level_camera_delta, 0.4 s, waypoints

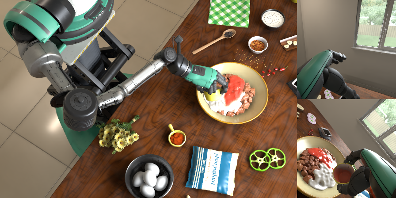R 149 1251 713, 29 94 -17, 93 -32 -16, 54, tips 15 11 124, 24 82 125, 6 79 125, -10 43 56, -22 42 51. L 248 902 866, 37 59 -72, -90 43 -11, 96, tips 15 12 123, 21 -106 124, 4 -106 125, -13 -107 122, -28 -104 102. Camera 1383, -5 88 48, 100 5 0

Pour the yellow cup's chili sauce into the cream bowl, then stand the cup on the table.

R449501509534507497485t501515498i499492499m500493498r500500500l500500500 L500500500500500500500
